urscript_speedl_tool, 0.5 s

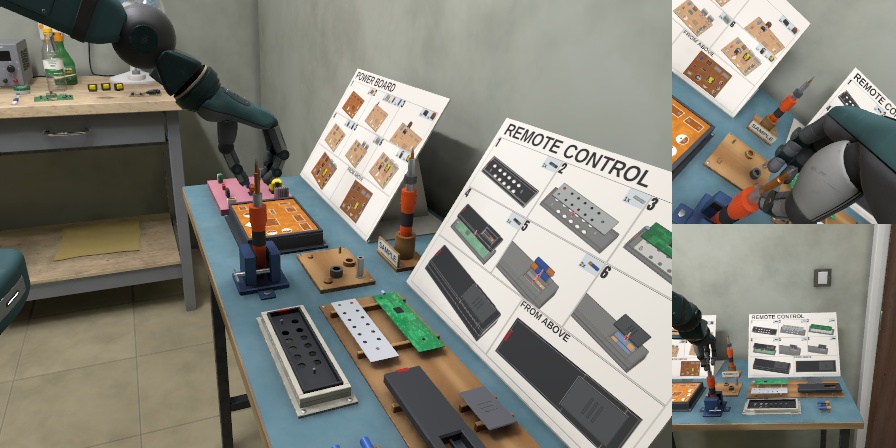R -114 247 744, 8 99 7, 95 -10 29, 19, tips 15 30 124, 24 64 126, 6 63 126. Base. Camera 431, 1 40 92, 100 -2 0

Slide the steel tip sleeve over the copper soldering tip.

speedl(in_tool([-0.026, 0.138, -0.069, 0.08, -0.04, 0.03]), a=5)
rq_move(196)
set_thumb([0.000, -0.002, 0.000])
set_index([0.000, 0.002, 0.000])
set_middle([-0.001, 0.003, 0.001])
set_base([0.000, 0.000, 0.000])
